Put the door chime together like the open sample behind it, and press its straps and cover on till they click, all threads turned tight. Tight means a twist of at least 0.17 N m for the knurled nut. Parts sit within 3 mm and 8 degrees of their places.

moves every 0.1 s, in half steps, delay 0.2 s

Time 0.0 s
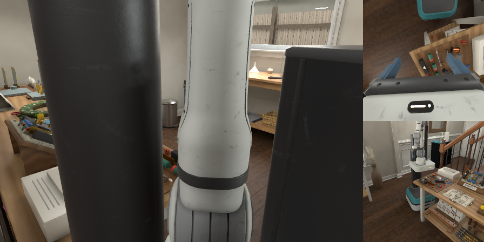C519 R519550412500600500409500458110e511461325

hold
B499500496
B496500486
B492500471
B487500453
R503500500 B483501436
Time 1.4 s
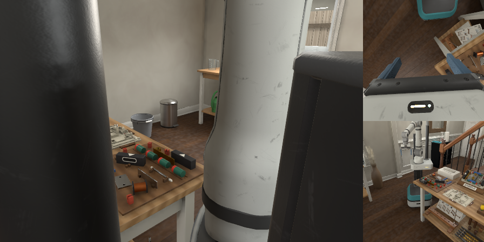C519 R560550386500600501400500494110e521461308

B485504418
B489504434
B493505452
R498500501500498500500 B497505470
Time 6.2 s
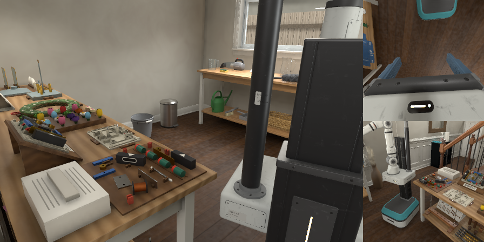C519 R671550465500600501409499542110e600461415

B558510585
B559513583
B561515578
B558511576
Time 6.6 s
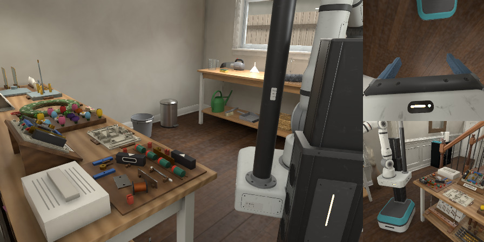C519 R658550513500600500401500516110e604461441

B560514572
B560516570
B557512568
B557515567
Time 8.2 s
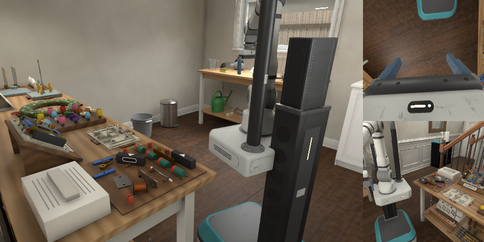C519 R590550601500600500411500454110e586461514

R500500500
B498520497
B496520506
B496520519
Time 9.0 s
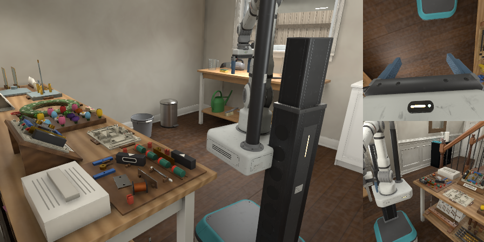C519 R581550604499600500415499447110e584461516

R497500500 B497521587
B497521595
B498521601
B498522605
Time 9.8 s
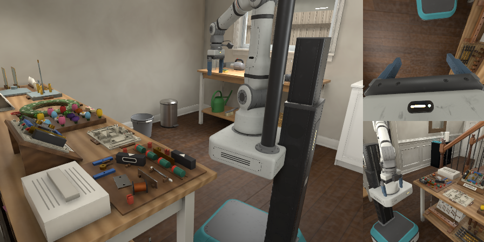C519 R542550592500600500443499418110e580461514

B500521595
B500522593
B504525585
B504521573
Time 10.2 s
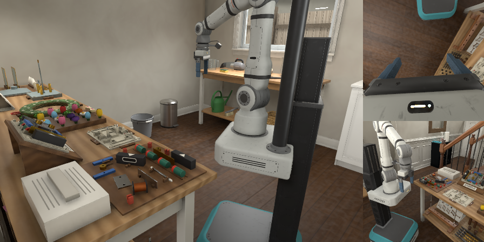C519 R523550579499600499464499407110e577461510

B506522563
R499500498500502500500 B508524542
R496502498 B505520519
B503520511
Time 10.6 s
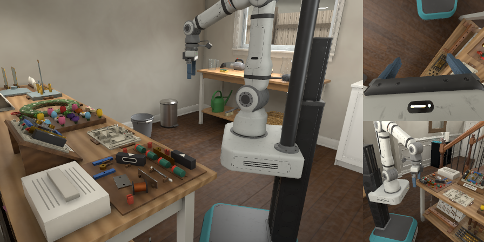C519 R509551565500600500480500402110e575461508

hold
R497500500
hold
hold
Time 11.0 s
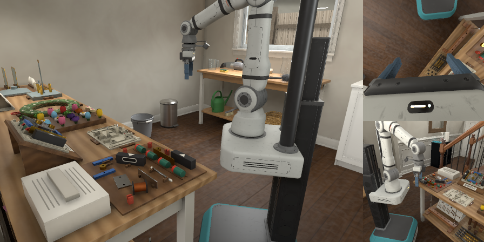C519 R509550566500600499481499402110e575461508

R499500498
hold
hold
B500500500
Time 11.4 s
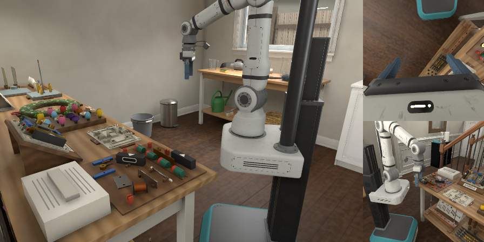C519 R509550565500600499481499402110e575461508

B503500506
B512500521
B522500538
B527500546
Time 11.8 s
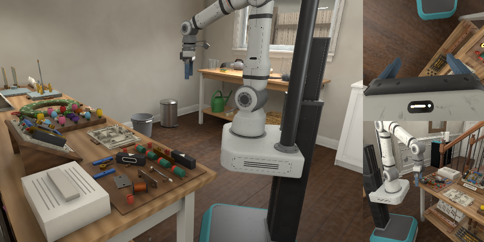C519 R507550563499600499484499401110e573461508

B525499546
B517498535
hold
hold
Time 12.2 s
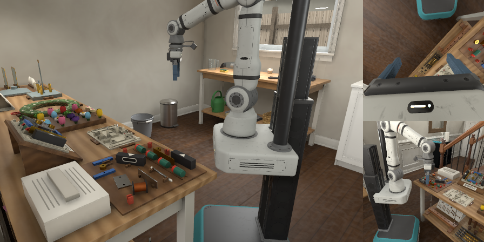C519 R490551555500600499494499400110e564461507

hold
hold
hold
hold
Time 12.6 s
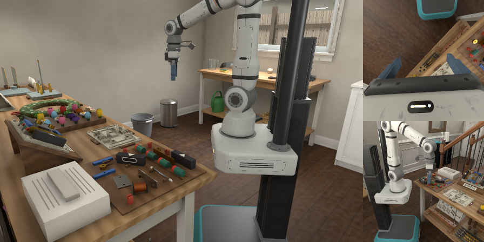C519 R491550555500600499494499400110e564461507

R499488493500502500500 B500500500
R497480481500504500460
R494482450500512500460
R489492417500520500460
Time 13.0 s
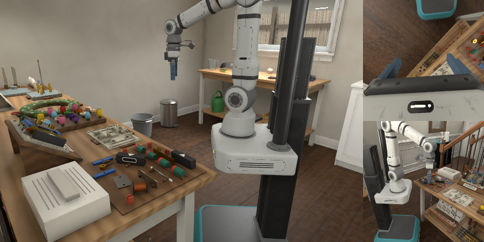C519 R490548553500600499492499400107e565461507

R481498387501528502460
R479500370500532500460
R478500362498534501467
R479500360498534501500
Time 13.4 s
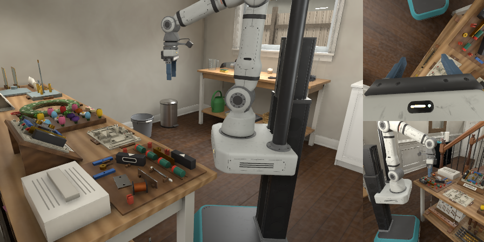C519 R487547533499600500475500403075e571461505

R479500360498534501500
R479500360497534500500
R479500360497534500500
R479500360497534500500
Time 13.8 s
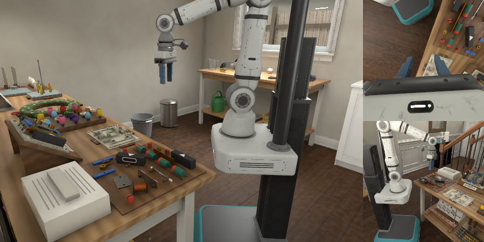C519 R483547504499600500452500412051e571461508

R477500358498534501500
R477502358498536501500
R477502358498536501500
R479502360497534500500
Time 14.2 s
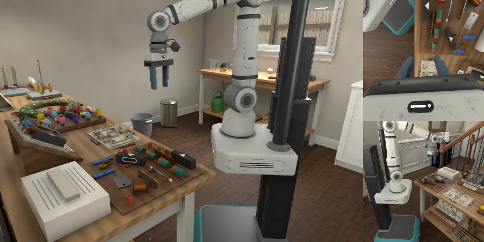C519 R478547472499600501430500429051e561461507

R479500360497534500500
R479500360497534500500
R479502360498534501500
R479504360498534501500
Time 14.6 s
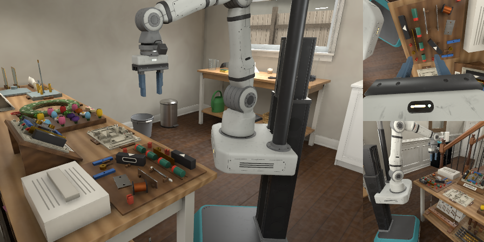C519 R474547446500600500416500445051e547463497

R480508367498532501500
R481518381497530500500
R485534412497522500500
R491552444498514501500
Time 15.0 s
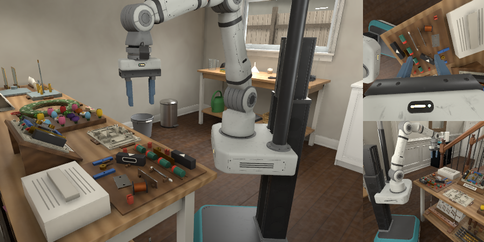C519 R470549419500600500406500466051e535468481

R495562473
R497568487
R497570497499502498500
R499570498
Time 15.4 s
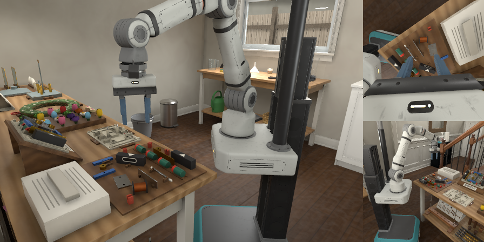C519 R468561412499600500404499472051e530472474

R500568500
R500568500
R500570500
R500570500
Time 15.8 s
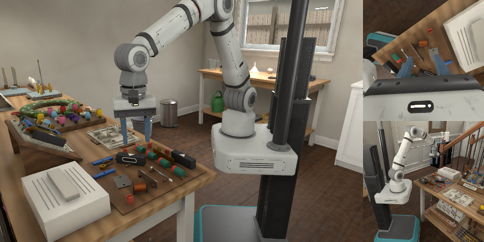C519 R468575411500600500404500473051e527475470

R500570500
R500570500
R500568500
R500566500
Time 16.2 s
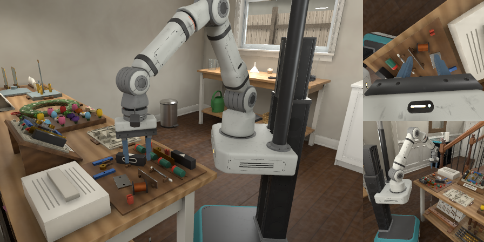C519 R468590412500600500404500473051e522479466

R500556500
R499544498
R500524500
hold
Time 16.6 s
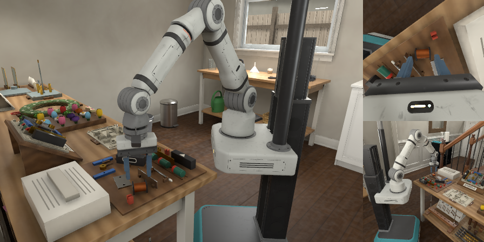C519 R468602411500600500404500473051e518484462

hold
hold
R501506504498498501500
R502514509497498503500
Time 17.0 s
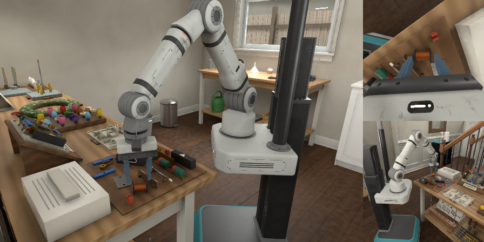C519 R468603412500600500404500473051e518484462

R502516506
R501516502
R500520500
R500524500
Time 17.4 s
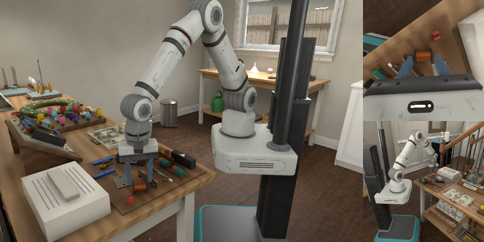C519 R469606413499600498404498472051e518484462

R500522500
R500516500500500500460
R500508500500500500460
R500502500500500500460
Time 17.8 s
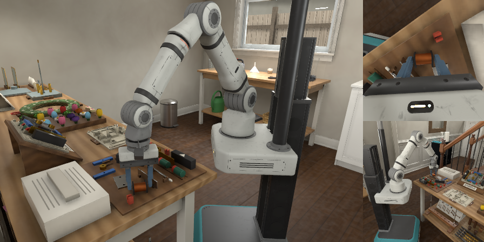C519 R469610413499600498404498472051e516486460

R500500500500500500460
R500498500500500500490
R500484500500500500490
R500464500500500500490
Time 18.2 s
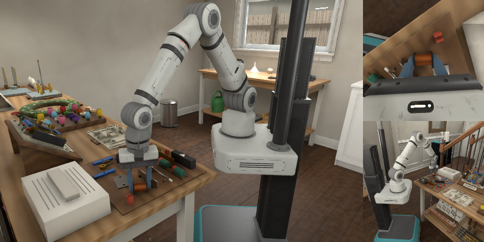C519 R468611413499600499404498472044e516487460

R500432503
R496412511500502500500
R483424536500510500500
R470452566500520500500
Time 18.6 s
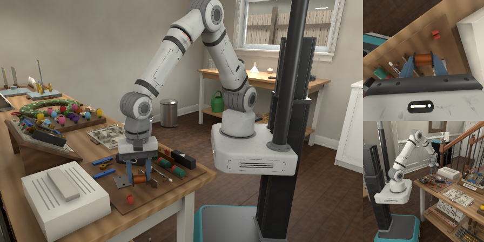C519 R468596414499600498404498473044e520481465

R455480595499528498500
R447494615499534498500
R442500625502536499500
R440500626503536500500
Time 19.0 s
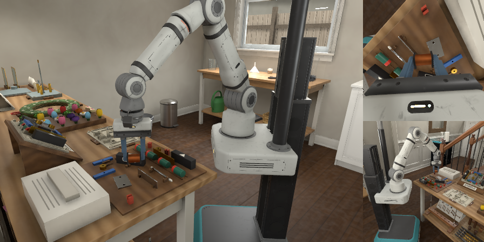C519 R460592431499600497400499491044e519477476

R440500626501536502500
R440500626500536500500
R441500628502536499500
R443500626502536499500
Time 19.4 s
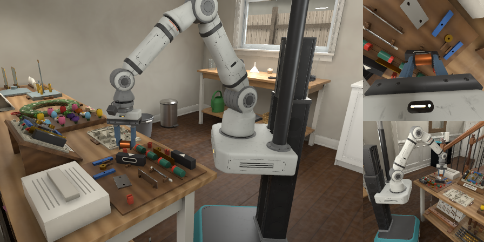C519 R448593457499600498401499517044e515476487

R442500625501538502500
R440500626501538502500
R440500626503536500500
R440500626502536499500
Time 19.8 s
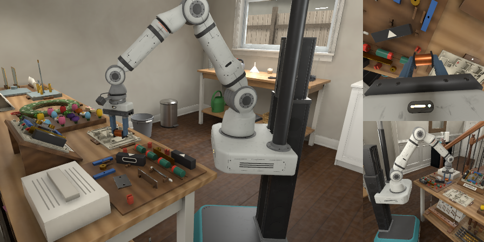C519 R436593483499600498410500543044e509477498

R440498626500536500500
R443500624501536502500
R451510609501532502500
R460522585503524500500
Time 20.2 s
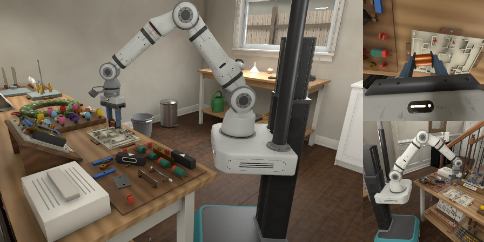C519 R423593513499600498426500567044e501482509

R475540554502516499500
R487554525
R495554507
R498544501
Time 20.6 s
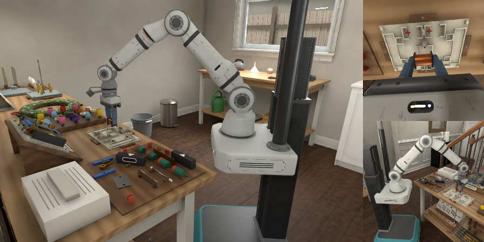C519 R418602522500600499432501574044e494489515

R500524500
hold
hold
hold
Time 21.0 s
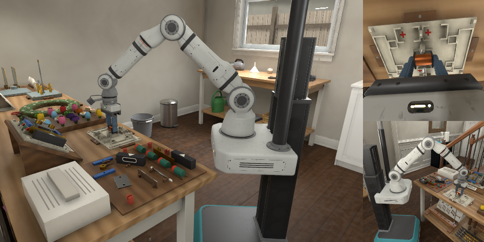C519 R418606522500600499432500574044e491491515

hold
R503500500502502490500
R503502500504502483500
R500504500504500486500
R500504500
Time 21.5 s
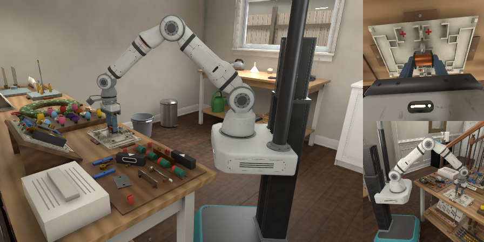C519 R418607522506600500433504574044e489493515

R499502498
R496502498498500501500
R497502500498500510500
R500504500497500518500
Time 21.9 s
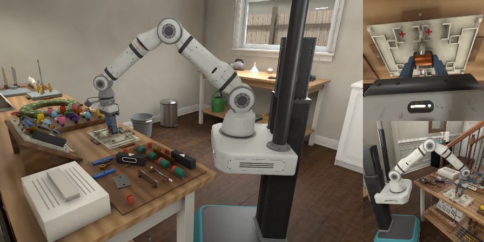C519 R418607522508600501433505574044e488495514

R503506500
R503508500
R501506502
hold
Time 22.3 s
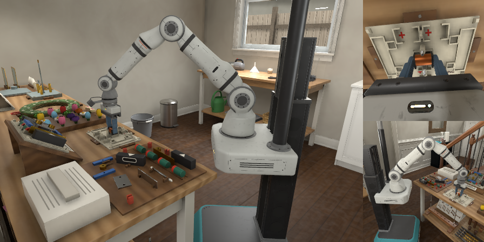C519 R418609522500600500433500574044e490492515

hold
hold
R502500499498500501510
R502500499498500501505
hold
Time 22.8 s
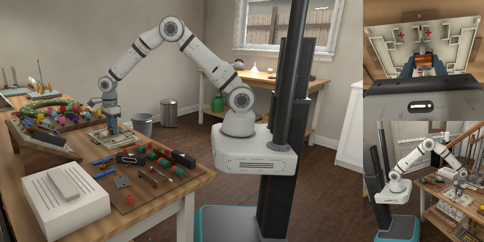C519 R418609522499600499433500574045e490492515

hold
R498492501
R500478500
R500458500
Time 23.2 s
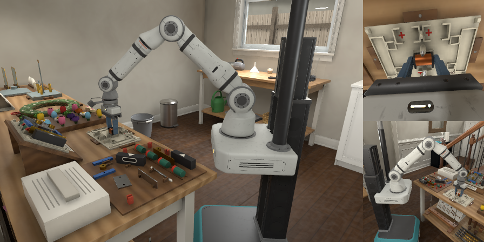C519 R418608522499600499433500574049e490492515

R503444497
R510446484500488500500
R521464460502470499500
R536484432502448499475
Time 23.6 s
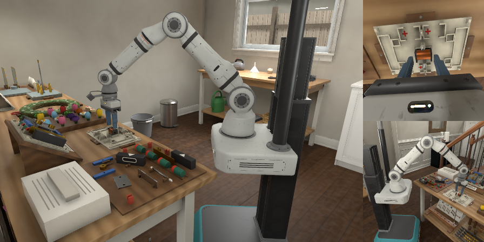C519 R419599521499600499431500572049e495487514

R551496406500428500500
R559498388498414501500
R564498378500408500500
R564500381500408500500
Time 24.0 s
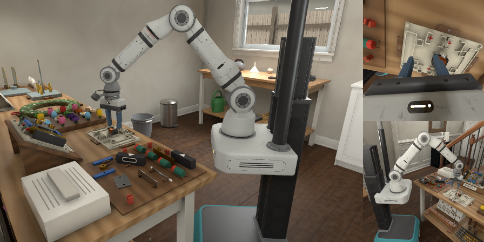C519 R428597503499600499405499532038e502481506

R560502387500412500500
R551506406500426500500
R537518430499446498500
R523530459499468498500
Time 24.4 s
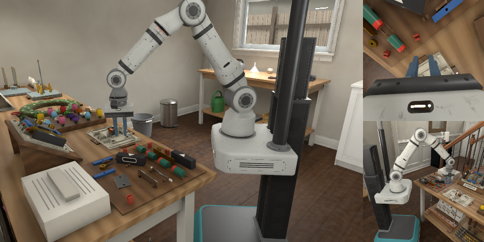C519 R440597480499600500404499471024e509477495

R508536482
R502530496
hold
hold
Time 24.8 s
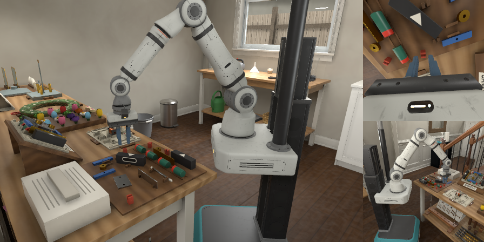C519 R443604475499600499409499458024e507479492

R500498500
hold
R500504500
R502510499
R502516499
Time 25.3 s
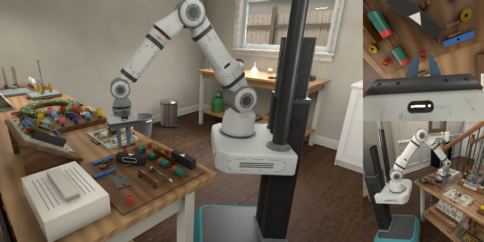C519 R443604475499600499409499458024e506480492

R502522499
R501524502
R501522502
R500514500500500500477
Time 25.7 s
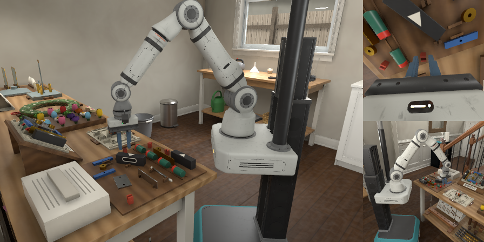C519 R444609475499600499409499458024e504481491

hold
hold
hold
hold
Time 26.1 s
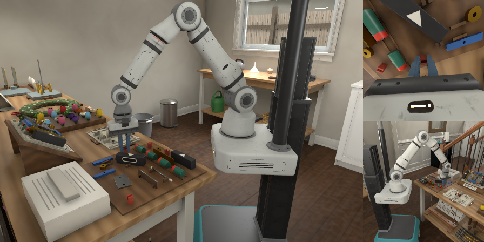C519 R444611475499600499409499458014e503482491

hold
R500490500
R500476500
R495452507
R489426515500498500500
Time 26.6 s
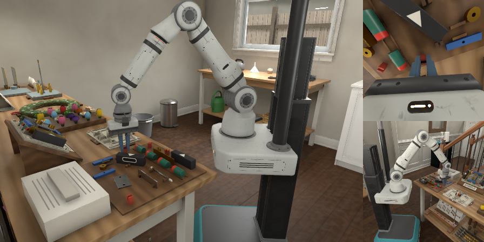C519 R443608475499600499409499458013e504481491

R472422538500494500500
R449444563502490499500
R429472589502486499500
R418490601502484499500
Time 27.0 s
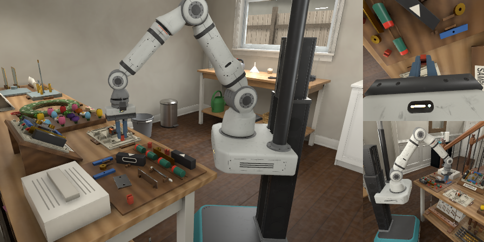C519 R436594484500600499412499453013e508478497

R416496605500484500500
R415500606500484500500
R415502606501484502500
R415500606501484502500
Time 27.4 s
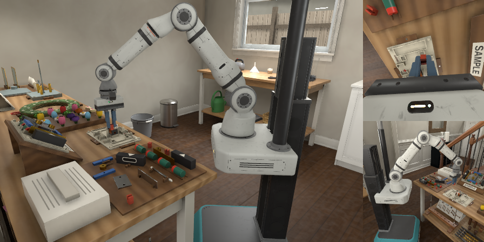C519 R420593503500600499417500444013e498485506

R422506599501484502500
R432520586501486502500
R447536564501490502500
R466550540501494502500
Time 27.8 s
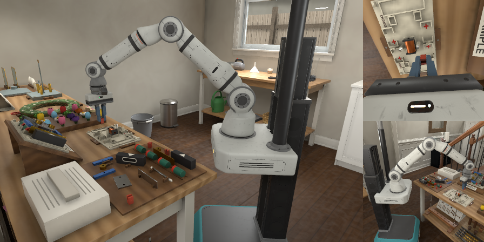C519 R404595524500600499424500435013e487496515

R481552521
R494546508
R500530503
R501514502
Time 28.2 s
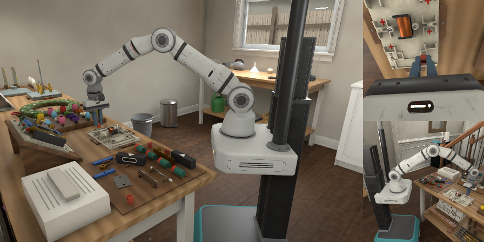C519 R399605530499600500426500433013e481504519

R500502500
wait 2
R500504497500498500500
R499508496
R497508497
